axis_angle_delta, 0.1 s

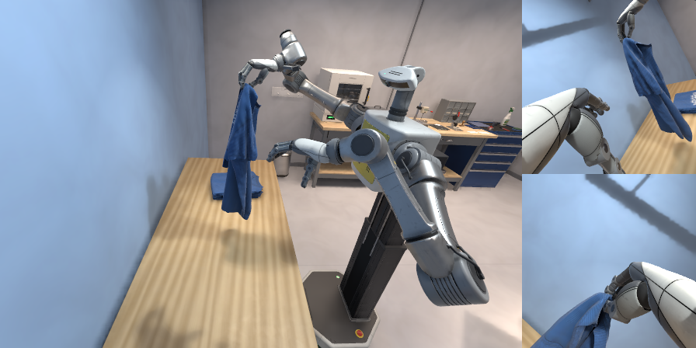R 658 -82 785, 49 9 -86, 85 16 50, 0, tips 19 52 131, 25 68 136, 6 63 134, -11 60 132. L 521 292 628, 34 -28 -90, -74 50 -44, 104, tips 9 10 133, 25 -112 135, 6 -113 135, -11 -113 131. Base. Camera 665 903 963, -8 -86 -50, -100 5 7

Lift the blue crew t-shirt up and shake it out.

right position: 0.0 0.0 0.0; rotation: 0.29 -0.65 -0.71 0.1; thumb: 0.2 2.2 -1.2; index: -0.2 -1.9 -0.8; middle: 0.0 -0.7 -0.3; ring: 0.0 0.0 0.0
left position: -1.1 -1.0 -0.4; rotation: -0.22 -0.57 -0.79 8.2
base: 0.0 0.0 0.0
